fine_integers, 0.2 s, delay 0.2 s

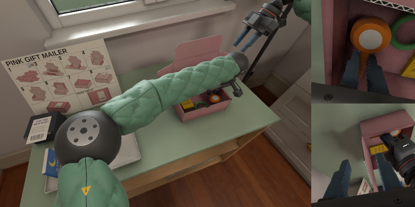R 943 -304 225, -6 50 -87, -100 -5 4, 40. L 863 -178 53, 26 1 -97, -6 100 0, 13. Base. Camera 482 161 579, 59 -9 -80, -23 -97 -6
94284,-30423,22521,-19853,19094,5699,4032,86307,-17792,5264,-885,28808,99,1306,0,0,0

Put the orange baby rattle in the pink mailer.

94283,-30427,22550,-19855,19096,5699,4032,86317,-17864,2145,-878,28799,66,17,4,-3,-1
